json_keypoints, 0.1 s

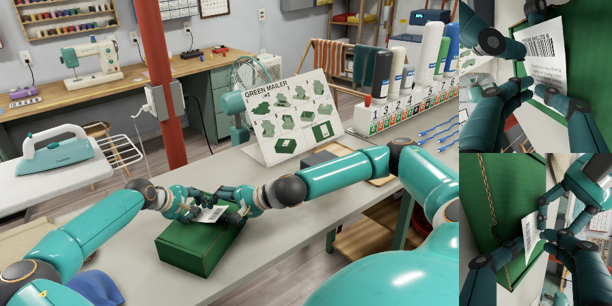R 577 -43 112, 75 43 -51, 44 26 86, 26, tips 0 -23 145, 12 20 147, -12 20 147. L 641 -11 93, 28 -67 -69, -26 64 -73, 1, tips 0 7 143, 12 -11 147, -12 -11 147. Base. Camera -50 245 674, 76 -41 -49, -52 -85 -9
{"right": {"points": [487.0, -94.0, 173.3, 566.9, -48.9, 92.6, 587.1, -37.1, 132.4], "thumb": [0.0, -23.3, 145.5], "index": [11.5, 20.1, 147.0], "middle": [-11.5, 19.6, 146.6]}, "left": {"points": [606.4, 69.5, 176.0, 637.9, -3.9, 85.9, 643.3, -17.2, 101.0], "thumb": [0.0, 7.3, 142.9], "index": [11.5, -10.6, 146.7], "middle": [-11.5, -10.6, 146.6]}, "base": [0.0, 0.0, 0.000]}

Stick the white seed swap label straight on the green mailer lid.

{"right": {"points": [493.3, -92.0, 176.4, 570.0, -48.6, 92.0, 591.0, -36.3, 129.0], "thumb": [0.0, -20.9, 145.5], "index": [11.5, 20.3, 146.9], "middle": [-11.5, 19.5, 146.2]}, "left": {"points": [607.5, 69.6, 156.9, 631.9, 9.2, 51.9, 647.6, -28.7, 93.6], "thumb": [0.0, 44.5, 150.7], "index": [11.5, -10.8, 146.3], "middle": [-11.5, -10.8, 146.1]}, "base": [-0.1, 0.0, 0.000]}
